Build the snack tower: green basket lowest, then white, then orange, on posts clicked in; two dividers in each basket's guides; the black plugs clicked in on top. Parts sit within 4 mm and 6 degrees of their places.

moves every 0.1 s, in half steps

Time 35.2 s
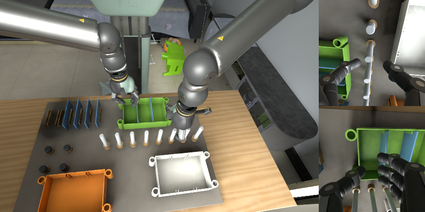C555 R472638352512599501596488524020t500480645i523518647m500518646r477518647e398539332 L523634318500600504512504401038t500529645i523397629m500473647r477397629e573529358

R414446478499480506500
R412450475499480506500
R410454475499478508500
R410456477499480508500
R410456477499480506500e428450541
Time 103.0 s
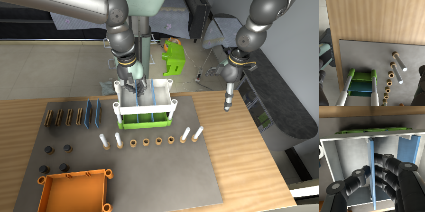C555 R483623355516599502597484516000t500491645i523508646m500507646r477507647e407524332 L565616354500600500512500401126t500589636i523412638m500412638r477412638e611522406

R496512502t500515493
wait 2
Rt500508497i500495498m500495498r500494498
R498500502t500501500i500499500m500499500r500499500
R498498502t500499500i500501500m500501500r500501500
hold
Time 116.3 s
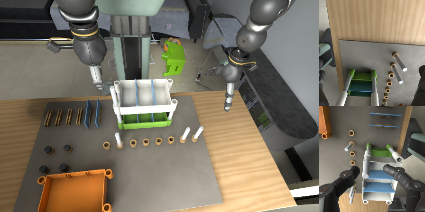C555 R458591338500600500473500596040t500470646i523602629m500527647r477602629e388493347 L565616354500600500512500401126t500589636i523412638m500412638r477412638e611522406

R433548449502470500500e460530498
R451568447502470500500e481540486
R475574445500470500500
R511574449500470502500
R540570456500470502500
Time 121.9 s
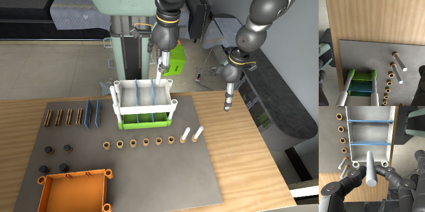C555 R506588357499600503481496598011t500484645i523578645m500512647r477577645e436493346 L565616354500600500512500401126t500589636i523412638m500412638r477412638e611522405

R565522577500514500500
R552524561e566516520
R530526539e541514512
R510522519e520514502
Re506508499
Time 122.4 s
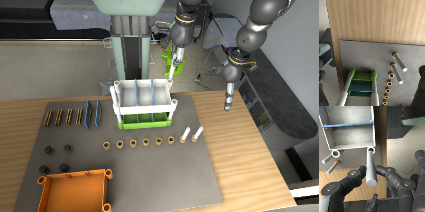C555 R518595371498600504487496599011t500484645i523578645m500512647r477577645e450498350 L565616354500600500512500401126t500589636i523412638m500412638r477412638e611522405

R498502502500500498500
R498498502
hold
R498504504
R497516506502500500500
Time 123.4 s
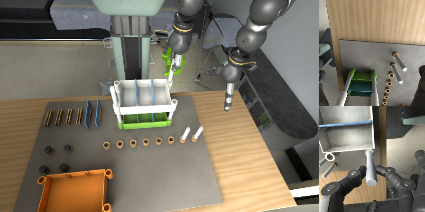C555 R518602371499600505487495599011t500484645i523578645m500512647r477577645e452502348 L565616354500600500512500401126t500589636i523412638m500412638r477412638e611522405

R498512502
R498508502
R498502502
hold
hold
R498506502t500505498m500491496
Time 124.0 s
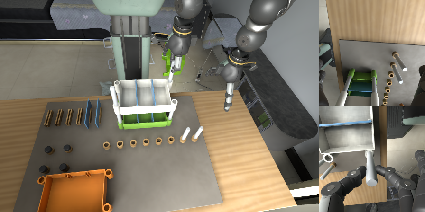C555 R518603372499600505487495599011t500484645i523578645m500512647r477577645e452503348 L565616354500600500512500401126t500589636i523412638m500412638r477412638e611522405

R498512502t500499500m500499500
Rm500501500
hold
Rt500499500m500501500
R496496502
R498484502t500495500i500502499m500505500r500502499
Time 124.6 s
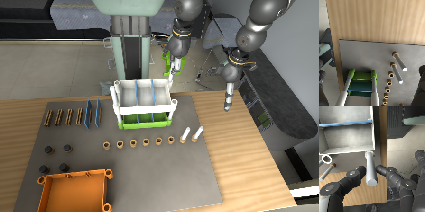C555 R518605371499600505487495599015t500482645i523578645m500514647r477577645e452504348 L565616354500600500512500401126t500589636i523412638m500412638r477412638e611522405

R498470504t500491500i500513493m500510499r500512494
R497448506t500489500i500514492m500512499r500517491
R497436512i500514492r500514492
R493458529t500496500i500513491r500513491
R492488545i500511492r500510492
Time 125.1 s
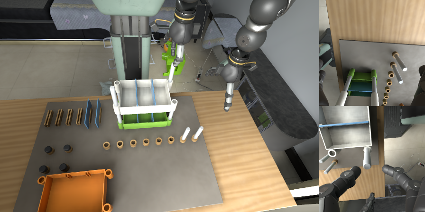C555 R518593374499600505487495599037t500471645i523595636m500526646r477595636e450498350 L565616354500600500512500401126t500589636i523412638m500412638r477412638e611522405

R493508531
R497516512i500504496
R498518502r500502498
R496524500i500504497e506508499
R496522500i500502498
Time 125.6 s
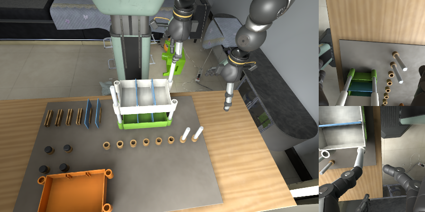C555 R518595378500600503488497599034t500475643i523599632m500527646r477602630e452498350 L565616354500600500512500401126t500589636i523412638m500412638r477412638e611522405

Rt500495502i500504497
Rt500493503
Rt500492504i500501499
Rt500491504
Ri500501499 Lt500499501i500499499m500501501r500499499
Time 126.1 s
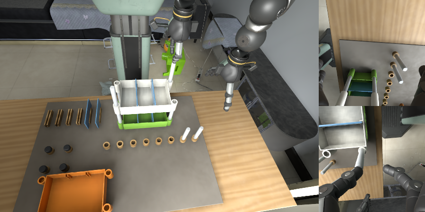C555 R518595378500600502488498599034t500475643i523601631m500527646r477602629e452498351 L565616354500600500512500401126t500589636i523412638m500412638r477412638e611522405

Rt500490504 Lt500495503i500494497m500505503r500495498
Rt500490505 Lt500490506i500489494m500510506r500492496
Rt500489505 Lt500488508i500491495m500512508r500490495
Lt500490506i500491494m500510506r500490493
Rt500490504
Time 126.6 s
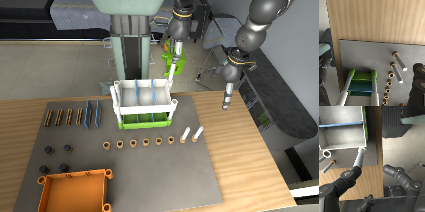C555 R517595378500600502488498599037t500473645i523601631m500527646r477602629e452498351 L565616354500600500512500401126t500580643i523401632m500423645r477401632e611522405

hold
Rt500490503
Lt500499500m500502500
R492502501t500489503 L496500496t500495500m500505500
R486472499 L493502487t500492500m500508500
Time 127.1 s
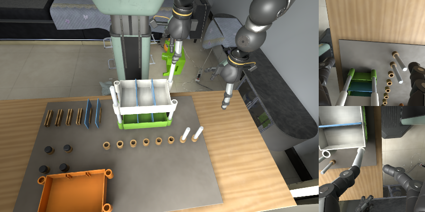C555 R517594378499600502487498599040t500470646i523601631m500527646r477602629e452497351 L565616354500600500512500401126t500575645i523397629m500428646r477398629e611522405

R461454484504500500500 L490504481t500490500m500510500
R426452473t500503498 L484504476502502500500t500489500m500511500
R403472466t500507497 L481506472t500491500m500511500
R399494464t500508497 L479508466t500492500m500511500
R399510460500500500500 L481512464t500494499m500511500
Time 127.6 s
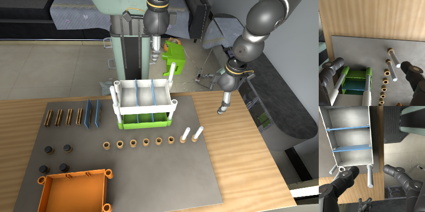C555 R496587369500600504487496599040t500469645i523601631m500527646r477602629e431493344 L561618345500600501511501401096t500560645i523397629m500446646r477398629e607521396

R403516461e405508481 L483514464t500494499m500511500
R401522462498500502500e403508487 L484514462500500500500t500493499m500511500
R401524464e406514491 L481514464t500492500m500512500
R401528464e406518495 L479514464500500500500t500491500m500512500
R403528462 L481516464t500491500m500512500
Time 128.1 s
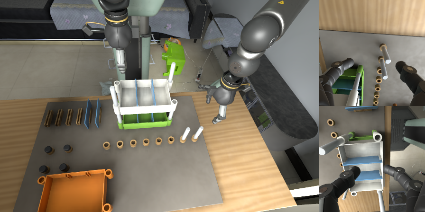C555 R469594358500600503487497599039t500471645i523601631m500527646r477602629e404497341 L556623334500600502511502401070t500550645i523397629m500463646r477398629e601521385

R403530462498500500500 L483516464502500500500t500491500m500512500
R403532464 L483518466t500491500m500505500
R403532464e408522521 L483520466t500491500m500505500e469504463
R403534464e415506532 L485522470t500490500
R405536463498502500500e418514534 L488522477t500489500
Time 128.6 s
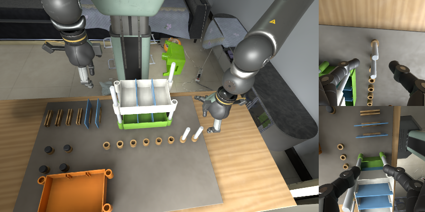C555 R443603347500600502487498599039t500471645i523601631m500527646r477602629e377502346 L552628325500600503511503401048t500538645i523397629m500472647r477398629e593523375

R409536465e420530532 L491520487500500500500t500496500
R409542465e424540533 L495518493t500492498i500501501m500515496r500502502
R415546466498500500500e433542532 L496512496t500499500i500500499m500501500r500499500
R436544476e452544521 L498506500t500496500
R459536486498500502500e475538508 Lm500493502
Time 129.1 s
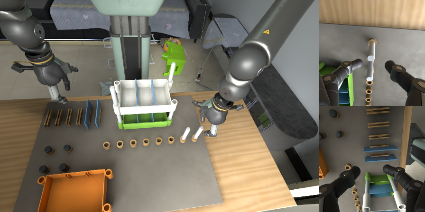C555 R422614338501600501488499599039t500471645i523601631m500527646r477602629e357512355 L551632323500600503511503401038t500531645i523400632m500475646r477397629e591525372

R482522496 Lt500497501i500496496
R496508500 Lt500498500i500496496
Li500496496
Li500496496
Li500496496
Li500496496
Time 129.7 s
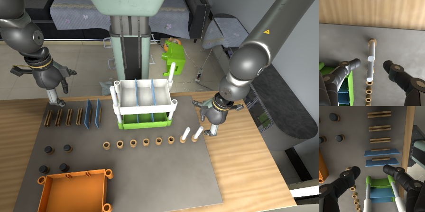C555 R421617337500600500488500599039t500471645i523601631m500527646r477602629e356515355 L551632323500600503511503401038t500529645i523401632m500473647r477399630e591525372

R502498502
hold
R502498502
hold
Li500496496
hold
L500506502t500498500i500496497m500503500r500499499
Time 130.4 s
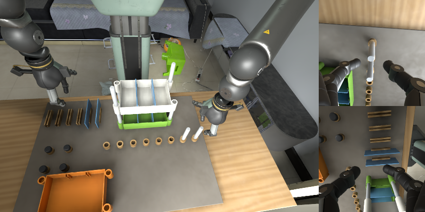C555 R421616337500600500488500599039t500471645i523601631m500527646r477602629e356515355 L551632323500600503511503401038t500529645i523401633m500473647r477399630e591525372

L498526504t500495500m500505500
L497544506m500505500
L498548504t500495500m500505500
L500544504t500496500m500505500
L500532504t500496500m500505500
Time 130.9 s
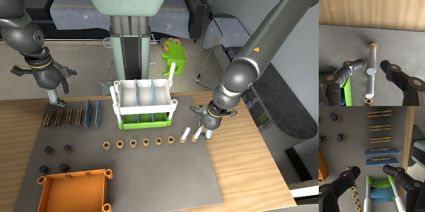C555 R421616337500600500488500599039t500471645i523601631m500527646r477602629e356515355 L551644323500600503512504401025t500523645i523398629m500480647r477399631e590531370

L500518502t500496500m500505500
Lt500496500m500505500
L500500502t500496500m500505500
Lt500496500m500505500
Lt500496500m500505500
Lt500499500m500502499
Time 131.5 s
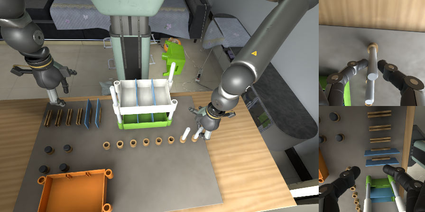C555 R421616337500600500488500599039t500471645i523601631m500527646r477602629e356515355 L551645323500600503511503401014t500518645i523397629m500486647r477399631e590532370

L500496502t500496499i500502501m500508497r500499499
L500488502t500493497i500505504m500514494r500502502
L500482502t500490496i500506505m500517493r500506505
L500480502i500506505m500515493r500508506
L500478502t500489496i500506505m500516493r500508506
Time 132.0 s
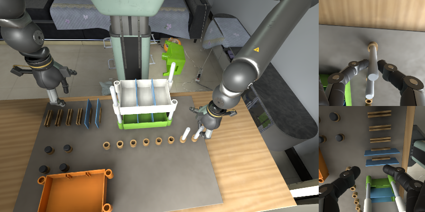C555 R421616337500600500488500599039t500471645i523601631m500527646r477602629e356515355 L551642323500600503511503401011t500517645i523403634m500488646r477404635e590531370

L500474502i500507505r500506504
L496462504i500507504r500506504
L489438509i500507504r500506503e498462504
L480416516502498500500i500507504r500506503e499450508
L465404525i500507504r500505503e499452510
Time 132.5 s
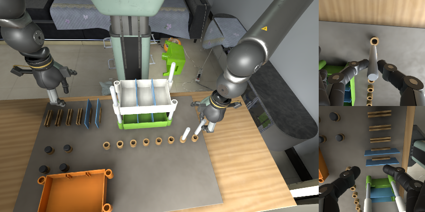C555 R421616337500600500488500599039t500471645i523601631m500527646r477602629e356515355 L549631324500600503512503401011t500517645i523412640m500488646r477413641e591523373

L457404530i500507504r500506503
L451406533i500507503
L444410537e482442502
L442414539r500503501e474432501
L438414542e467422505
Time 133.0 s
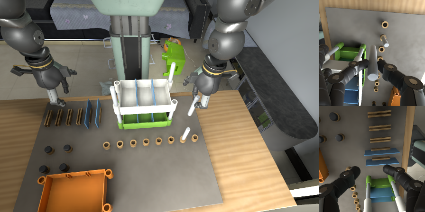C555 R421616337500600500488500599039t500471645i523601631m500527646r477602629e356515355 L537606333499600503512503401011t500517645i523422645m500488646r477420644e589508376

L435422546500498500500e465432505
L440442542e470454499
L455484532e477484490
L474516518
L491516507
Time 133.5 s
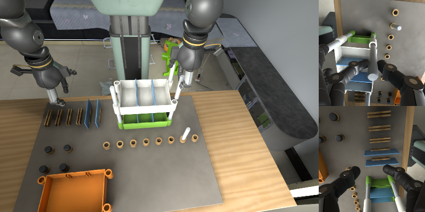C555 R421616338500600500488500599039t500471645i523601631m500527646r477602629e356515355 L521594343500600503513503401011t500517645i523422645m500488646r477422645e582498375

hold
hold
hold
hold
L500510504
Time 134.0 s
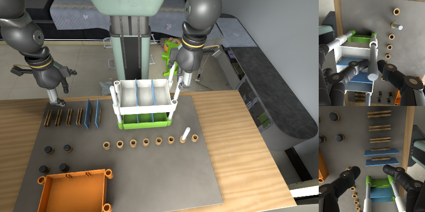C555 R421616338500600500488500599039t500471645i523601631m500527646r477602629e356515355 L521595343500600503513503401011t500517645i523422645m500488646r477422645e582498375

L498520504498500500500
L498522504
L500518504
L502514504
L502512502
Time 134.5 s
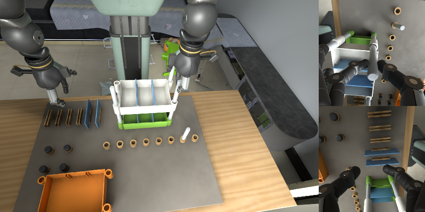C555 R421616337500600500488500599039t500471645i523601631m500527646r477602629e356515355 L521600343500600503513503401011t500517645i523422645m500488646r477422645e582501373

L500512502
L500512502
hold
hold
hold
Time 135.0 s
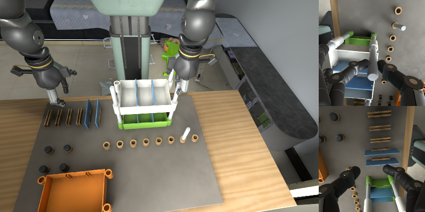C555 R421616337500600500488500599039t500471645i523601631m500527646r477602629e356515355 L521602343500600503513503401011t500517645i523422645m500488646r477422645e582503372

L502506504t500492497m500512495
L502512502t500497499m500504499
L500508502t500501500m500499500
hold
Lt500501500
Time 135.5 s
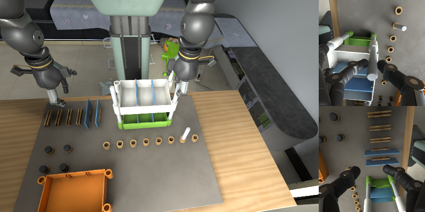C555 R421616337500600500488500599039t500471645i523601631m500527646r477602629e356515355 L521604343500600503513503401013t500518645i523422645m500487647r477422645e582504372

L500496502t500501500m500500499
L502484502t500504500i500498499m500497500r500498499
L502470502t500508500i500491496m500491500r500491495
L499450506t500511500i500487493m500488500r500486492
L499436512i500483490m500489500r500486492e500462522
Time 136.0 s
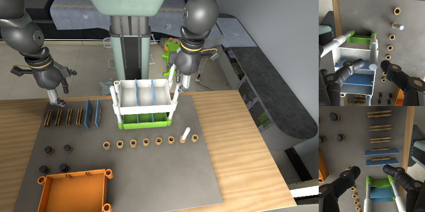C555 R421616337500600500488500599039t500471645i523601631m500527646r477602629e356515355 L521596343499600502513503401031t500526645i523413640m500478647r477413640e583501374

L497454530t500505500i500485490r500488492
L494488544t500501500i500488491m500497500r500490493
L497510532r500492494
L499516512i500496497r500494495
L500518502r500496497
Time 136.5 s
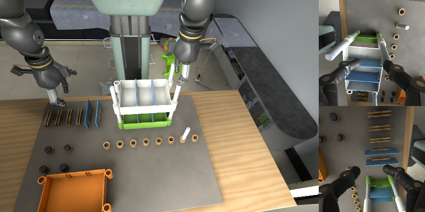C555 R421616338500600500488500599039t500471645i523601631m500527646r477602629e356515355 L520594350500600502513502401038t500528645i523398630m500473647r477400631e584498377

L500518502i500499499
L502518504
Lt500502502
Lt500503502
hold
L502510504t500504503
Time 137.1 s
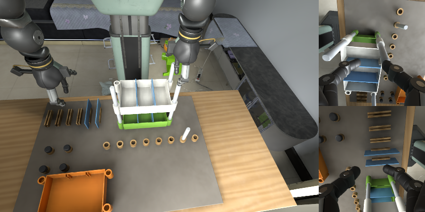C555 R421616338500600500488500599039t500471645i523601631m500527646r477602629e356515355 L520595349500600500513500401036t500527644i523398629m500473647r477397629e584498376

L508486503
L520466498t500505503
L548480483502502500500t500502501
L571514473502504500500t500499499
L574542459502510500500e525528508
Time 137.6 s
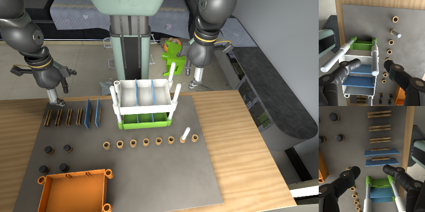C555 R421616338500600500488500599039t500471645i523601631m500527646r477602629e356515355 L531594344500600503511503401039t500530646i523398629m500473647r477397629e589499381

L562556444500516500500e507528491
L533560431500518500500e485528466
L511562425500518498500
L499570432498518498500
L493582447498518500500
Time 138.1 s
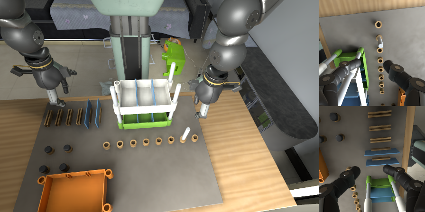C555 R421616337500600500488500599039t500471645i523601631m500527646r477602629e356515355 L538612326500600504494504400038t500529645i523398629m500473647r477397629e586508373

L493592465498516500500
L496592482498514500500e474548461
L497576492
L498552498
L500524502e501526494
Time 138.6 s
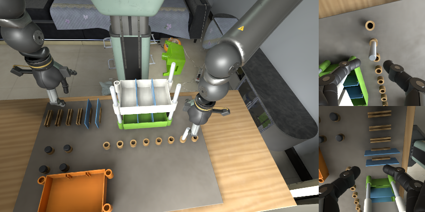C555 R421616337500600500488500599039t500471645i523601631m500527646r477602629e356515355 L537631322501600504486504401038t500529645i523398629m500473647r477397629e580519364

L500506504
hold
hold
L498520500t500498500m500502500
L498544500t500494500m500505500
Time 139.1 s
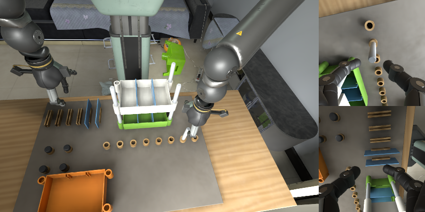C555 R421616338500600500488500599039t500471645i523601631m500527646r477602629e356515355 L537635322501600504486504401037t500528645i523398629m500474647r477397629e581522364

L500552502m500505500
L500546502t500494500m500505500
L500532502t500494500m500505500
L500520504t500494500m500505500e496524496
L500508502t500494500m500505500
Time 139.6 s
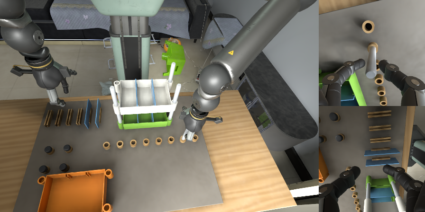C555 R421616337500600500488500599039t500471645i523601631m500527646r477602629e356515355 L537645322501600504486504401021t500520645i523398629m500481647r477397629e579529361

Lt500494500m500505500
L500498500t500494500m500505500
Lt500494500m500505500
Lt500499499m500502499
L500498504t500496498i500502502m500508497r500501501
L500492504t500492496i500506505m500515494r500504504
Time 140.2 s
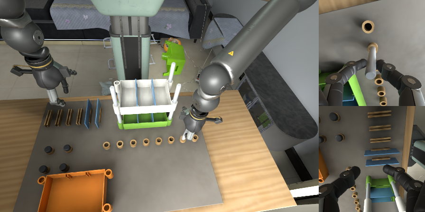C555 R421616337500600500488500599039t500471645i523601631m500527646r477602629e356515355 L537645321501600503486504401013t500515645i523398629m500485647r477397629e579530362

L502484502t500489496m500517493r500508506e508504505
L500478500t500490496i500506505r500508506
L502478502t500489496i500506505r500506505
L500476502i500507505m500516493r500507504
L500470502i500507505r500507504
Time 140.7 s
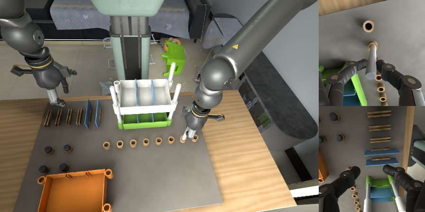C555 R421616337500600500488500599039t500471645i523601631m500527646r477602629e356515355 L537640321501600503486503401011t500514645i523407637m500486646r477407637e581528363

L500448502i500507504r500507504
L500420502i500507504r500507504
L498404504i500507504r500507504
L497394506i500507504r500507504e498434516
L493390505i500506503r500506503e494428518
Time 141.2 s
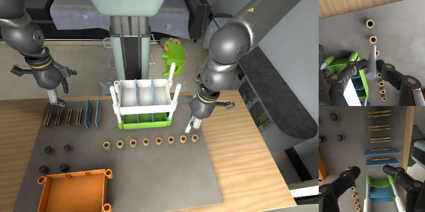C555 R421616337500600500488500599039t500471645i523601631m500527646r477602629e356515355 L537619322501600503486503401010t500514645i523417643m500486646r477418643e583516367

L491392507502496500500e494438518
L487396509502492500500e488440517
L479396512500492500500i500502501e480426520
L459416524500492500500e470432515
L440438536502492500500e468452503
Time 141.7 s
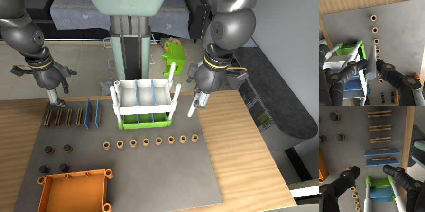C555 R421616337500600500488500599039t500471645i523601631m500527646r477602629e356515355 L531591325500600503492503400010t500514645i523422645m500486646r477422645e580497374

L423468545502490500500
L411492550500490500500
L406504553500492500500
L406506555502492500500
L406504555502492500500e443496468
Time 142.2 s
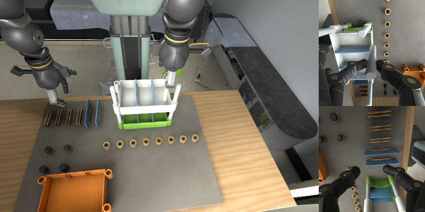C555 R421616337500600500488500599039t500471645i523601631m500527646r477602629e356515355 L507588338501600504501504400010t500514645i523422645m500486646r477422645e570494368

L404504555500492502500e437494470
L406502555500490502500
L406502555500490502500
L410504554500492500500
L408506553500492500500
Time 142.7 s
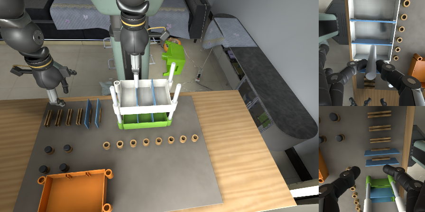C555 R421616337500600500488500599039t500471645i523601631m500527646r477602629e356515355 L481590352500600503509503400010t500514645i523422645m500486646r477422645e550493360

R502498502 L411508552502494502500
L417510548e419506486
L442516537
L472520521
L491514509
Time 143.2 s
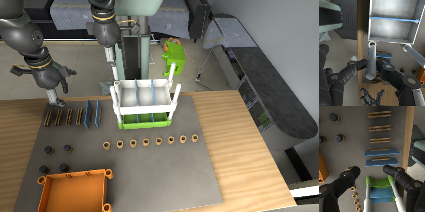C555 R421616337500600500488500599039t500471645i523601631m500527646r477602629e356515355 L462594363500600504512504401010t500514645i523422645m500486646r477422645e532495356

L500504502
hold
hold
L500510504
L500522504500500498500
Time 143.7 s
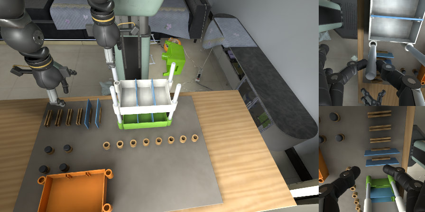C555 R421616337500600500488500599039t500471645i523601631m500527646r477602629e356515355 L462595363499600504512504401010t500514645i523422645m500486646r477422645e531496355

L502524504
L502520502
L502516502
L502512502
L502510502
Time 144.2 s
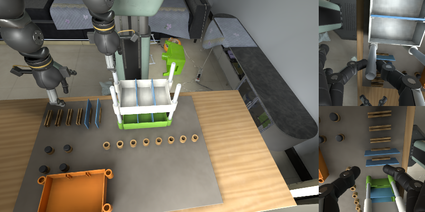C555 R421616337500600500488500599039t500471645i523601631m500527646r477602629e356515355 L461601363500600505512505401010t500514645i523422645m500486646r477422645e529499353

L502510502
L502506502
hold
hold
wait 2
L504498504
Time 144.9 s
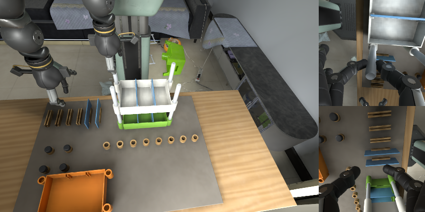C555 R421616337500600500488500599039t500471645i523601631m500527646r477602629e356515355 L462602363500600505512504401010t500514645i523422645m500486646r477422645e529501353

hold
hold
hold
L502506502t500495498m500509497
L502512502t500501500m500501500
Lm500499500
